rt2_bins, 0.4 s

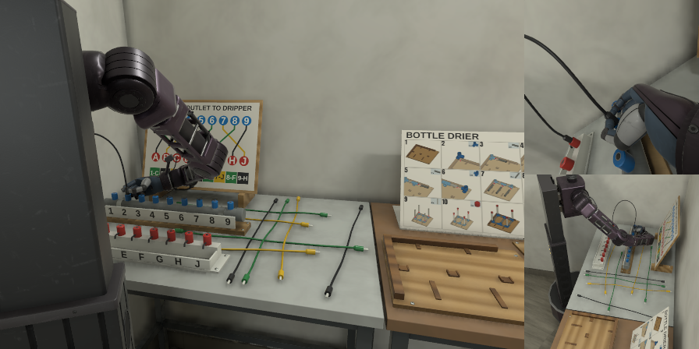R 455 -80 92, -63 76 -17, 78 62 -10, 1, tips 15 28 89, 16 47 92, 5 37 53, -9 36 47, -18 35 42. Base. Camera -613 -220 420, 93 -26 -27, -27 -96 -1

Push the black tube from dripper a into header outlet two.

0 128 129 132 128 128 128 255 128 128 128 128 128 128 128 128 128 128 128 128 128 128 128 128 128 128
